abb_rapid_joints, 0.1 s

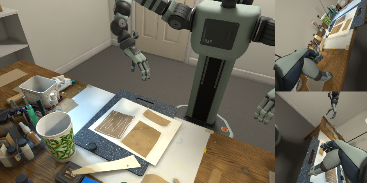R joints 149 56 26 111 25 -38 -97, 450 -230 877, 1 6 -100, 30 95 6, 77, tips 13 -5 104, 18 84 105, 3 84 105, -10 84 102. L joints 90 71 111 121 65 6 -70, 488 231 891, 15 -8 -99, -85 50 -16, 52, tips 13 -7 105, 17 -72 105, 3 -72 105, -11 -72 102. Torso joints 585. Camera 1060 101 1307, -69 -39 -60, -49 87 1
T_ROB_R: MoveAbsJ [148.8,55.6,25.7,110.5,25.4,-37.7,-97.1], vmax, fine, tool0;
T_ROB_R: g_MoveTo 76.9;
T_ROB_R: Set_thumb [12.6,-5.3,104.4];
T_ROB_R: Set_index [17.8,84.4,105.3];
T_ROB_R: Set_middle [3.2,84.0,105.3];
T_ROB_R: Set_ring [-10.3,84.5,102.1];
T_ROB_L: MoveAbsJ [90.3,70.7,110.8,121.1,64.5,6.0,-69.7], vmax, fine, tool0;
T_ROB_L: g_MoveTo 51.7;
T_ROB_L: Set_thumb [12.5,-7.3,104.7];
T_ROB_L: Set_index [17.3,-71.6,105.3];
T_ROB_L: Set_middle [3.5,-71.7,104.9];
T_ROB_L: Set_ring [-10.7,-71.9,102.0];
Set_torso [585.1];

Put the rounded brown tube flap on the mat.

Stop;
